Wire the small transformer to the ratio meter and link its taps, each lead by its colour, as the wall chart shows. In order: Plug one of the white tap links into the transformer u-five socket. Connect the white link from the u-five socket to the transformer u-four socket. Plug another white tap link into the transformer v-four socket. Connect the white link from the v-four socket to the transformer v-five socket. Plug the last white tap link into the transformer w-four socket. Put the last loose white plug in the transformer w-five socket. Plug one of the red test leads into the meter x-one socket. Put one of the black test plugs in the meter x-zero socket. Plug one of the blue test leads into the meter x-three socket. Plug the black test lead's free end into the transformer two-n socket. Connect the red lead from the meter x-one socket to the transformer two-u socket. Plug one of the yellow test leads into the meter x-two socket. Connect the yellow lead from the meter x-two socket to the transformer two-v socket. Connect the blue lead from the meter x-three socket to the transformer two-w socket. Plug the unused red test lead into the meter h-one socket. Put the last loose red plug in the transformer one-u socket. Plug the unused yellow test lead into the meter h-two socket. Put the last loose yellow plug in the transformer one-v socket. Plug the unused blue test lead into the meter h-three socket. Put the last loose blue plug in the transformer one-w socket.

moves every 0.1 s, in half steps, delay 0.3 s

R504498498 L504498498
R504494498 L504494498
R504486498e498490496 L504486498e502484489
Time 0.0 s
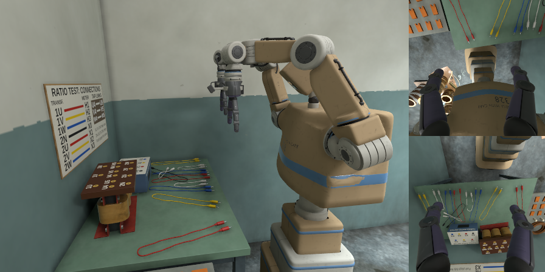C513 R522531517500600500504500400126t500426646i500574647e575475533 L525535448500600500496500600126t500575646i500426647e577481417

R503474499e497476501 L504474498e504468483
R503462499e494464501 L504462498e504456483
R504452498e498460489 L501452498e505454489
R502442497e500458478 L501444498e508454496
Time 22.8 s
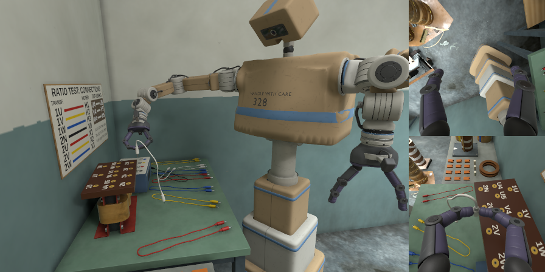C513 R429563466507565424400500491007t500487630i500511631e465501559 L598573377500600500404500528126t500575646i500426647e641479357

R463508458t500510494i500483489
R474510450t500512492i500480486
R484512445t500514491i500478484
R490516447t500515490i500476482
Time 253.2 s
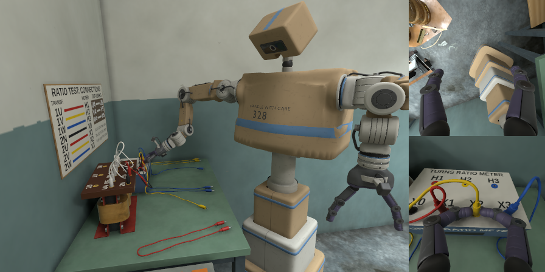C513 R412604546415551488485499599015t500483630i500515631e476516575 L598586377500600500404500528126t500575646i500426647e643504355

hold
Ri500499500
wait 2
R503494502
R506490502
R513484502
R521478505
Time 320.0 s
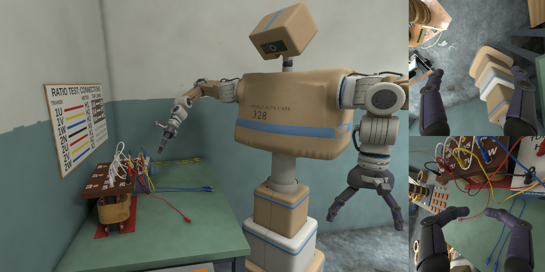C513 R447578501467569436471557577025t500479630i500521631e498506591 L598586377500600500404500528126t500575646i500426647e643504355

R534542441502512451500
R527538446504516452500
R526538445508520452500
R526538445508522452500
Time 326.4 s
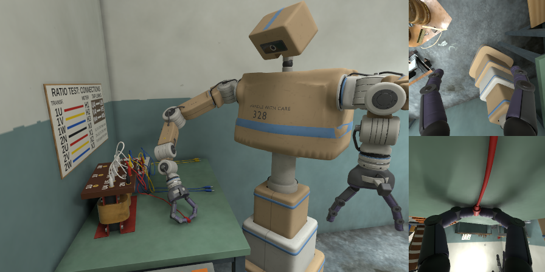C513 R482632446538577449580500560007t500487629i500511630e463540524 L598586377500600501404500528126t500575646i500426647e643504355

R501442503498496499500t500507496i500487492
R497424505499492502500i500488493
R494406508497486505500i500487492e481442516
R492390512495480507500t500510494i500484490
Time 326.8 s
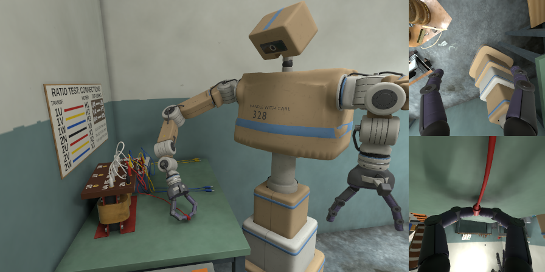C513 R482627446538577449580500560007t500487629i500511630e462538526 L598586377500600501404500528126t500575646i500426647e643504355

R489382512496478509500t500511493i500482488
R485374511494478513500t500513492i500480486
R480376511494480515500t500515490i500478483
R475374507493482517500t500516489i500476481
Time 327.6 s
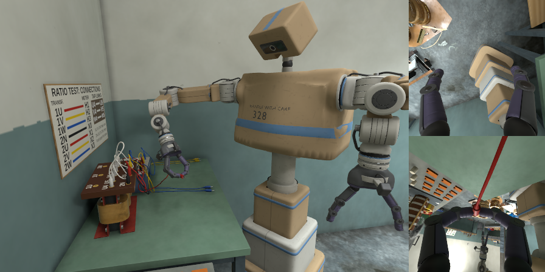C513 R476583450538579452563516576007t500487629i500511630e457514537 L598586377500600501404500528126t500575646i500426647e643504355

R451390490490494529500
R449408489493494534500
R450430488497494539500
R451450486502492543500
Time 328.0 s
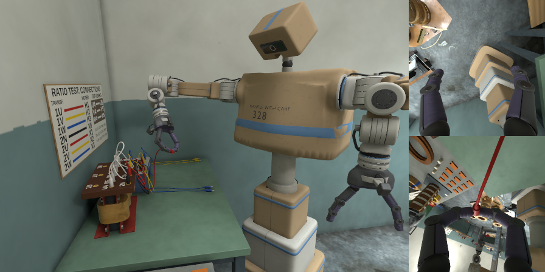C513 R467558450527581448554532578007t500487629i500511630e458503540 L598586377500600500404500528126t500575646i500426647e643504355

R454468485507488546500
R457482488510486548500e506458463
R459490489514486551500e510452464
R458492491515484552500e513452463
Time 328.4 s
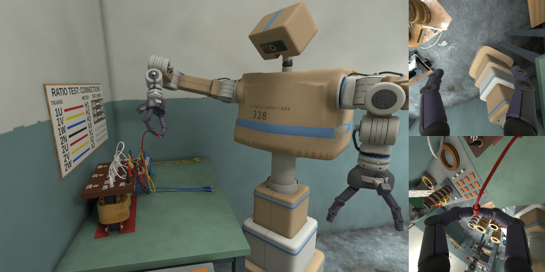C513 R455544447507584447539547579007t500487629i500511630e459494537 L598586377500600500404500528126t500575646i500426647e643504355

R460492492515486549500e512464462
R457492492516486550500e511470459
R458490493519484550500e512470457
R460490494520484548500e516468460
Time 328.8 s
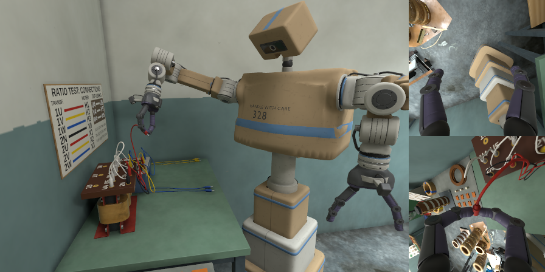C513 R445541444482587454513549586007t500487629i500511630e461485530 L598586377500600500404500528126t500575646i500426647e643504355

R461488497520486548500e516472460
R461486500523486547500
R463486501524488546500
R464488502522490542500
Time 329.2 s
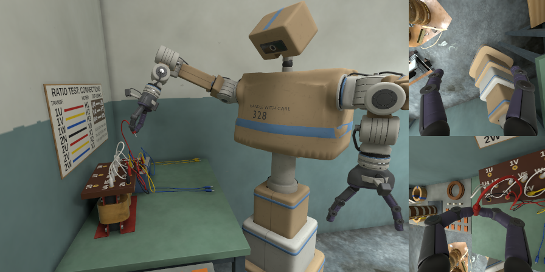C513 R435540443457582462487536592007t500487629i500511630e464478523 L598586377500600500404500528126t500575646i500426647e643504355

R461490500520492538500t500514490i500477483
R458494498517494529500t500516489i500475481
R454502493512496518500
R449508487t500514490i500477483
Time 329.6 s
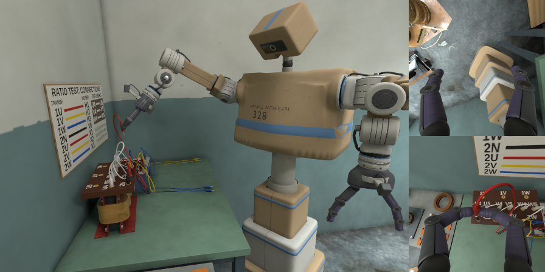C513 R426537443435570470470514594007t500487629i500511630e466475515 L598586377500600500404500528126t500575646i500426647e643504355

R445512484499500504500t500516489i500475481
R445514484
R450518485499500502500
R456526487
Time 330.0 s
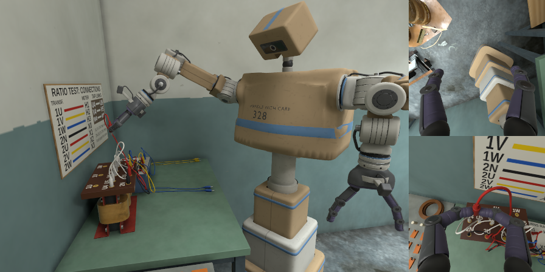C513 R416537441427563474466500594007t500487629i500511630e466477510 L598586377500600500404500528126t500575646i500426647e643504355

R466538489
R478550492
R486556495
R488556497t500514490i500477483
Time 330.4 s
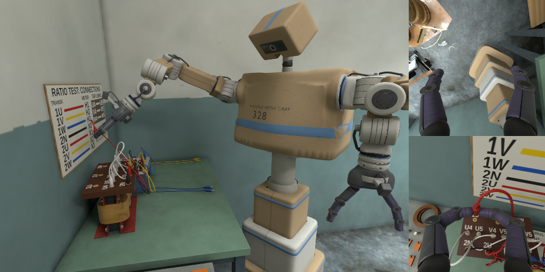C513 R405542437426562474467500594007t500487630i500511630e465482506 L598586377500600500404500528126t500575646i500426647e643504355

R489556498t500511493i500482488
R493552500t500507496i500487492e489546495
R494548501i500488492e491544496
R494548501e494540491
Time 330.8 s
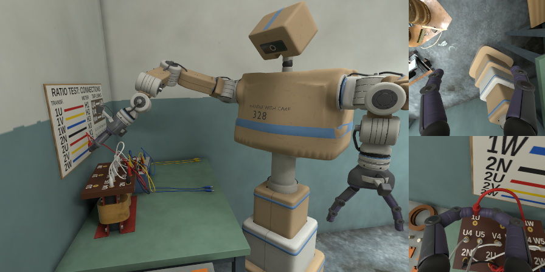C513 R400554435426562474467500594007t500487630i500511630e463489503 L598586377500600500404500528126t500575646i500426647e643504355

R496546499
R498540499
R499536502
R499528502
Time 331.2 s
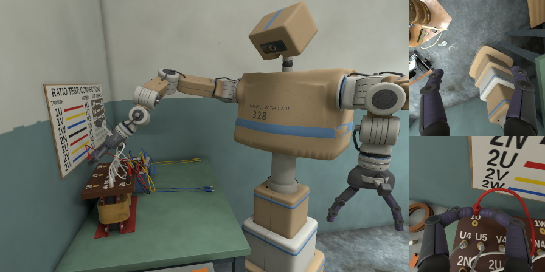C513 R398565435426562474467500594007t500487630i500510630e461497502 L598586377500600500404500528126t500575646i500426647e643504355

R499520502
R501510503
R503504502
hold
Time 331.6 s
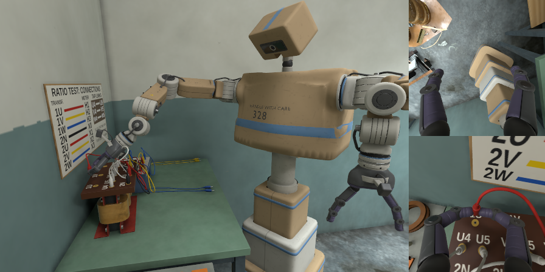C513 R398573434426562474467500594007t500487630i500510630e461502501 L598586377500600501404500528126t500575646i500426647e643504355

hold
hold
R503500502
R505502503
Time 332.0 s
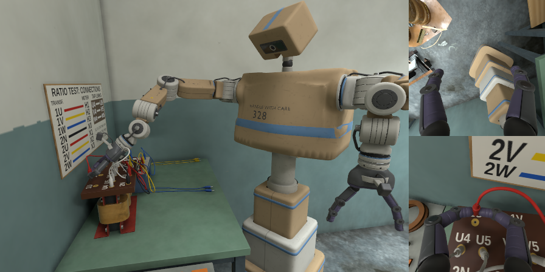C513 R398575434426562473466500594007t500487630i500510630e461503501 L598586377500600501404500528126t500575646i500426647e643504355

R508504503502500501500
R509506504
R509506504502500501500
R508506506
R508506506502500501500
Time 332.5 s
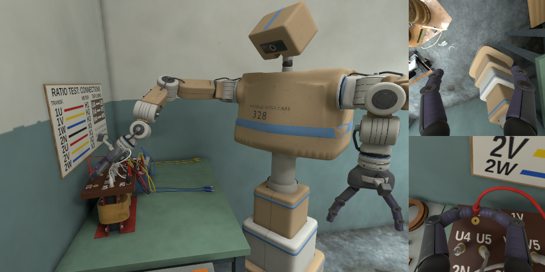C513 R399576434426562474466500594007t500487630i500510630e461504500 L598586377500600501404500528126t500575646i500426647e643504355

R509506504
R508506503
R505508503
R502508504
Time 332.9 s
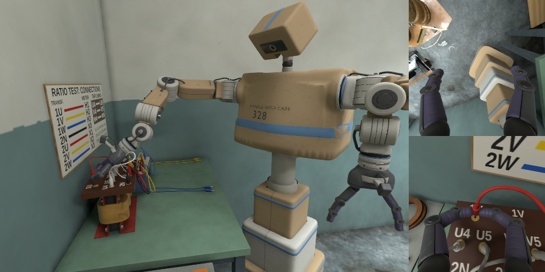C513 R400578435425561474466498594007t500487630i500510630e461505500 L598586377500600501404500528126t500575646i500426647e643504355

R501510503
R499510502
R501510503t500509495i500486492
R501514503t500511494i500483490
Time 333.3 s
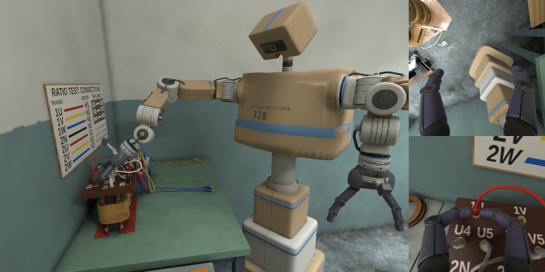C513 R401580435425562474466498594007t500487630i500510630e461506500 L598586377500600501404500528126t500575646i500426647e643504355

R501514503t500513493i500481488
R501516503t500514491i500478485
R501516503t500515490i500476483
R501518503t500517488i500474480
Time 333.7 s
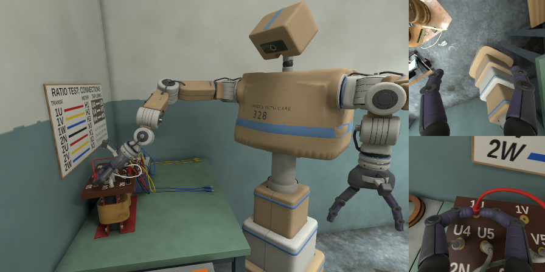C513 R401582435425561475467498594007t500487630i500511630e461507499 L598586377500600501404500528126t500575646i500426647e643504355

R501522503
R502526504501498498500
R502524504i500473481
R501498503500500500500
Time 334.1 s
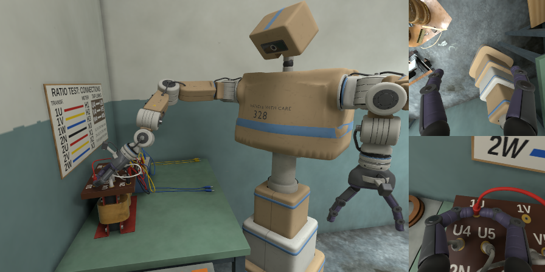C513 R401584435425561475467499594007t500488630i500511630e461508498 L599586377500600501404500528126t500575646i500426647e643504355

hold
hold
hold
hold
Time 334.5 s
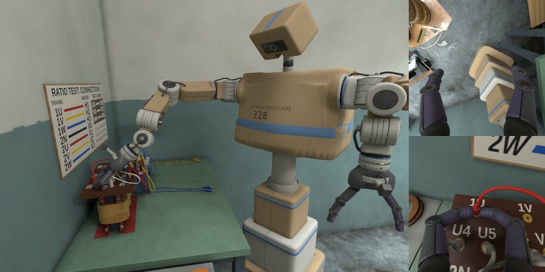C513 R401584435426562476467498595007t500488630i500511631e461509498 L598587377500600501404500528126t500575646i500426647e643504355

R499498502
R499496502
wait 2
Rt500515489i500475482
Rt500506495i500488491
Rt500495501i500503498
Rt500491501i500509500
Rt500490501i500511501
Rt500493500i500509501
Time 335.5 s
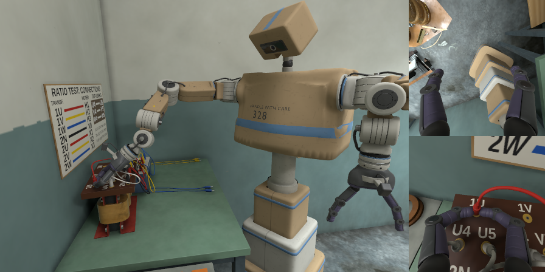C513 R401584435425562475467498594007t500488630i500511631e461508498 L598586377500600501404500528126t500575646i500426647e643504355

Rt500496499i500503500
Rt500498500
hold
Rt500501500
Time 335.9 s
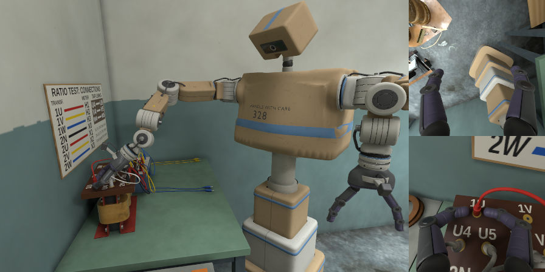C513 R401584434425562475467498594026t500478630i500521631e461508498 L598586377500600501404500528126t500575646i500426647e643504355

R502496504
R505490506t500502500
R510478507t500502500
R514464507t500502500
R516446509
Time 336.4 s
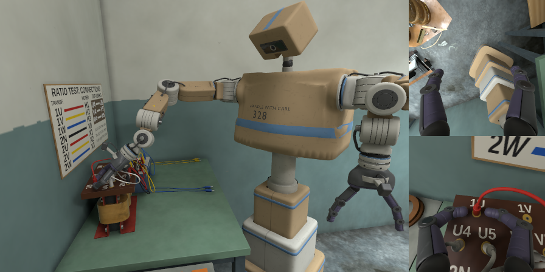C513 R401584435425562475467498594028t500477630i500521630e461508498 L598586377500600501404500528126t500575646i500426647e643504355

R515428506
R514412505
R513400506
R516396509498502499500
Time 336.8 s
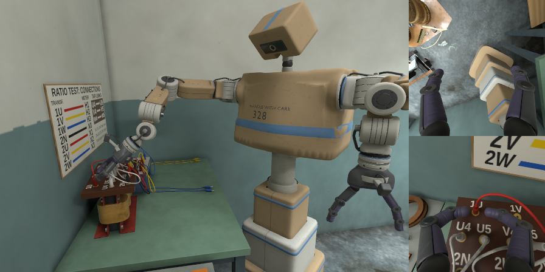C513 R403575436425561475467499594026t500479630i500521630e460504501 L598586377500600501404500528126t500575646i500426647e643504355

R520398514496502495500
R526410523491504489500
R531430533482508483500
R535452541474512475500
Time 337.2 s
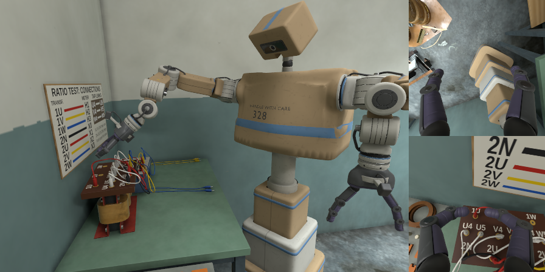C513 R406555437425561474467500594026t500479630i500521630e461493505 L598586377500600501404500528126t500575646i500426647e643504355

R536474547467514470500
R537486552463516465500
R538492555462516464500
R539492556460516463500e504520597
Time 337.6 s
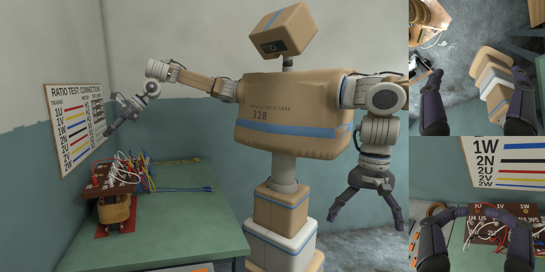C513 R414542445434568467476523594026t500479630i500521630e460486521 L598586377500600501404500528126t500575646i500426647e643504355

R541494557460516463500
R540500562464518463500
R537506569467522463500
R534512577469526464500
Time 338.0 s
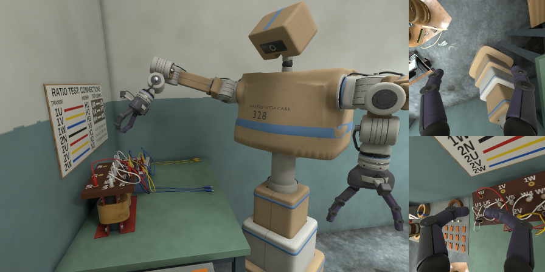C513 R421540455446571456493549587026t500479630i500521630e460489536 L598586377500600501404500528126t500575646i500426647e643504355

R534518584473530465500
R533522590476534464500
R534524591476534464500
R531528592476536464500
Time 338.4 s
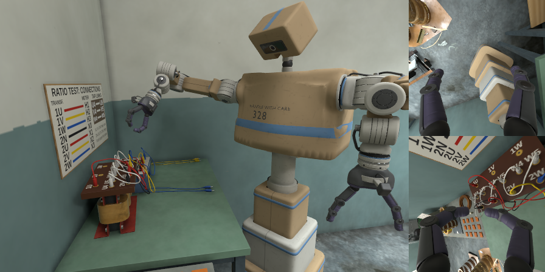C513 R429543470455572447522566571026t500479630i500521630e465498557 L598586377500600501404500528126t500575646i500426647e643504355

R524528585479536466500
R516530576482538470500
R506534569485544473500
R497536561489546473500e532512524
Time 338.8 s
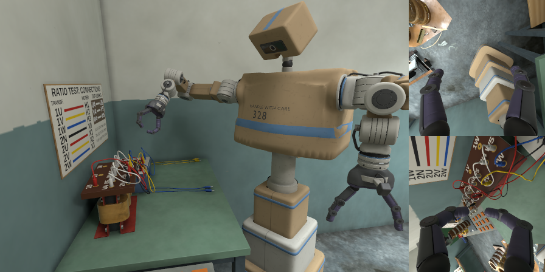C513 R435548489460573445555568549026t500479630i500521630e475510574 L598586377500600501404500528126t500575646i500426647e643504355

R487536554493548475500e520492516
R485538550493548478500e515488510
R484536547495548479500e509492508
R487536551495550479500e509488508
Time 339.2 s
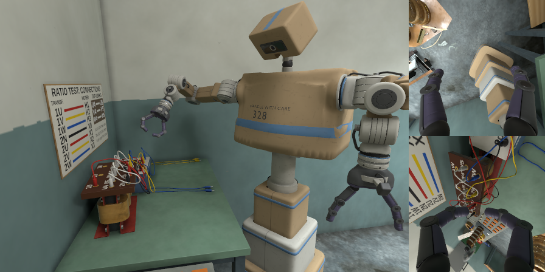C513 R435556503458576450579558521026t500479630i500521630e485517583 L598586377500600500404500528126t500575646i500426647e643504355

R489536555494552481500
R491534555495550482500
R495536557495552482500
R499526543496540488500e504486505
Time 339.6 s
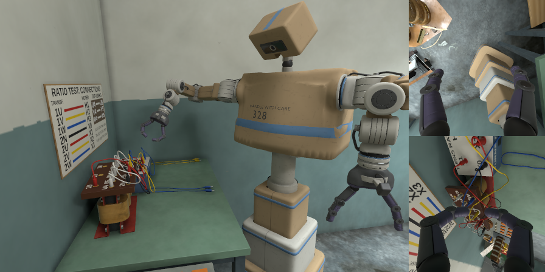C513 R431565514454581463589545487026t500479630i500521630e489515585 L598586377500600500404500528126t500575646i500426647e643504355

R501512523
hold
R501496498502500501500
hold
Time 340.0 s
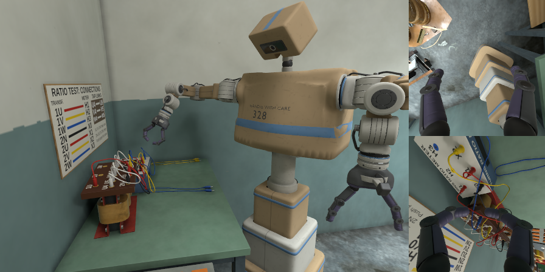C513 R430572524453585475584534458026t500479630i500521630e491514587 L598586377500600500404500528126t500575646i500426647e643504355

hold
R502512526497522493500
R499528550495542487500
R501536562496552485500
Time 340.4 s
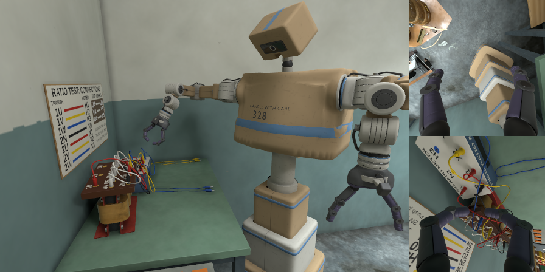C513 R430572524453585475584534458026t500479630i500521630e490513587 L598586377500600500404500528126t500575646i500426647e643504355

R503534563497552486500
R509532562497552486500
R512532564498554489500e500488500
R514532565500554490500e497482498
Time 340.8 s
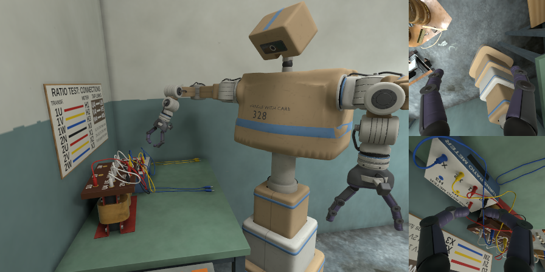C513 R429578534455588486571526434026t500479630i500521630e491512587 L598586377500600500404500528126t500575646i500426647e643504355

R515530563500554490500e493482495
R513530562498554492500
R514528561499552494500
R514526561501552496500
